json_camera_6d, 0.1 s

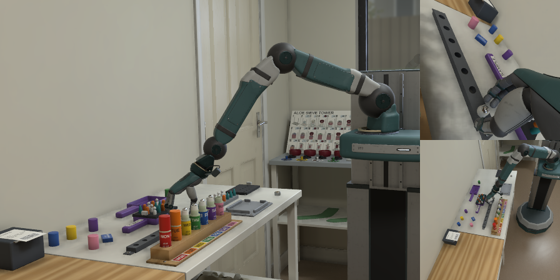R -87 238 1807, 4 99 12, -99 5 -10, 32, tips 15 23 125, 21 70 126, 4 70 125. Base. Camera 487, -4 -99 -12
{"arm": {"position": [-0.087, 0.238, 1.807], "rotation": [0.102, 0.119, -0.988, -0.994, 0.049, -0.097], "gripper": 0.032, "thumb": [0.015, 0.023, 0.125], "index": [0.021, 0.070, 0.126], "middle": [0.004, 0.070, 0.125]}, "base": [0.000, 0.000, 0.000]}

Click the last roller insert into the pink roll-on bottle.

{"arm": {"position": [-0.087, 0.239, 1.807], "rotation": [0.104, 0.117, -0.988, -0.994, 0.050, -0.098], "gripper": 0.022, "thumb": [0.015, 0.027, 0.124], "index": [0.021, 0.067, 0.125], "middle": [0.004, 0.069, 0.125]}, "base": [0.000, 0.000, 0.000]}
